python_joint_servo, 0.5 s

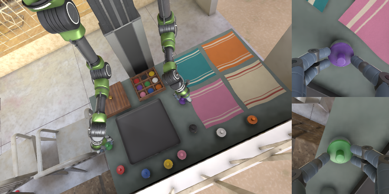R joints 21 -1 95 -27 -65 -134, 468 -418 51, 0 1 -100, -47 88 1, 36, tips 0 -27 145, 12 26 146, -12 25 147. L joints -23 -14 108 -33 -70 -122, 413 140 51, 0 0 -100, 87 50 0, 36, tips 0 27 145, 12 -26 147, -12 -26 147. Torso joints 720. Base. Camera 771 -46 1081, -43 -2 -90, 40 90 -20
right.servo_j([0.367, -0.009, 1.658, -0.479, -1.135, -2.332])
right.gripper.move(0.036)
right.move_thumb(0.000, -0.027, 0.145)
right.move_index(0.012, 0.026, 0.146)
right.move_middle(-0.012, 0.025, 0.147)
left.servo_j([-0.407, -0.236, 1.877, -0.579, -1.230, -2.130])
left.gripper.move(0.036)
left.move_thumb(0.000, 0.027, 0.145)
left.move_index(0.012, -0.026, 0.147)
left.move_middle(-0.012, -0.026, 0.147)
torso.move(0.720)
base.move(0.000, 0.000, 0.000)

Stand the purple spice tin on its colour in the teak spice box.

right.servo_j([0.367, -0.009, 1.664, -0.478, -1.140, -2.335])
right.gripper.move(0.028)
right.move_thumb(0.000, -0.023, 0.145)
right.move_index(0.012, 0.022, 0.146)
right.move_middle(-0.012, 0.020, 0.147)
left.servo_j([-0.407, -0.236, 1.883, -0.578, -1.235, -2.133])
left.gripper.move(0.027)
left.move_thumb(0.000, 0.023, 0.145)
left.move_index(0.012, -0.021, 0.147)
left.move_middle(-0.012, -0.021, 0.147)
